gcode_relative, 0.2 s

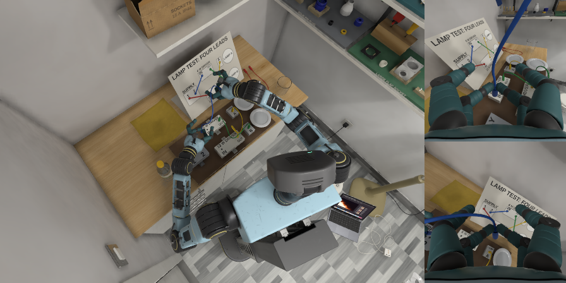R 573 16 378, 73 39 -56, 64 -68 36, 66, tips 19 -41 131, 19 41 131, -19 9 127, -19 -9 126. L 466 119 249, 69 -66 -29, -71 -70 -9, 66, tips 19 41 131, 19 -41 131, -19 -9 127, -19 8 127. Base. Camera 35 256 1260, 33 -14 -94, -39 -92 0

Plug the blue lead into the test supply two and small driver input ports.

T1 G91 G1 X3.9 Y0.3 Z-36.4 A10.0 B1.1 C-7.4 S66.3
T2 G91 G1 X-5.6 Y9.0 Z-14.9 A-1.1 B0.4 C0.4 S65.8
